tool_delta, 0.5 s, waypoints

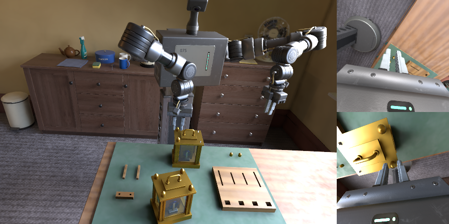R 85 586 879, 0 100 0, -100 0 3, 24. L 544 527 984, 0 100 0, 38 0 -92, 14. Base. Camera 765, 3 50 87, 100 -7 0

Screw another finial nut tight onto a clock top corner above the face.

R500500500500500365500 L500500500 B500500500
